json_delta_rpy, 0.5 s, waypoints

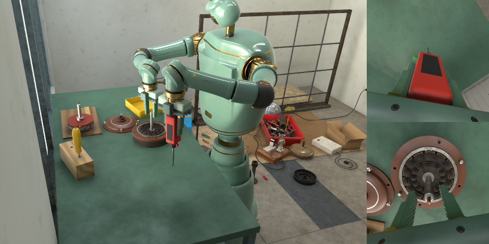R 448 -34 133, -2 0 -100, -34 94 1, 40. L 519 320 244, 1 0 -100, -40 92 0, 42. Base. Camera 1026 1250 842, -45 -76 -47, -87 49 4

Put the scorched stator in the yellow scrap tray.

{"right": {"position": {"x": 0.4, "y": -0.1, "z": -30.2}, "rotation": {"roll": 0.1, "pitch": -0.5, "yaw": 0.1}, "grip": 0.29}, "left": {"position": {"x": -0.5, "y": -0.2, "z": 1.3}, "grip": 0.29}, "base": {"forward": 0.1, "left": 0.1, "turn_left": 0.0}}
